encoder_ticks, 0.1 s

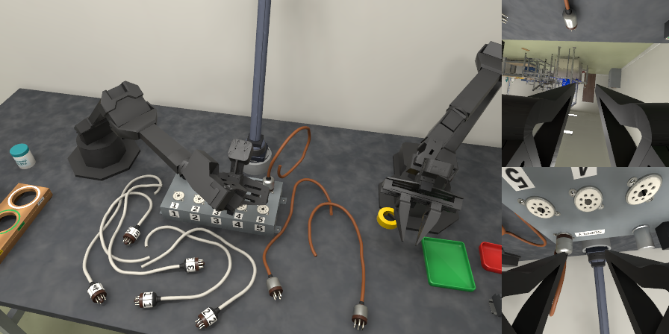R joints 58 46 52 45 104 -113, 194 17 117, -76 7 -64, -10 -99 1, 48. L joints 34 -47 157 -73 24 85, 327 381 187, 89 -15 -43, 15 99 -4, 24. Camera 812 164 816, -69 -15 -71, -21 98 -1
2713,2574,2645,2560,3229,760,48,2440,1515,3833,1222,2317,3013,24

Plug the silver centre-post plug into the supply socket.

2712,2568,2653,2559,3230,758,48,2440,1515,3833,1222,2317,3013,24
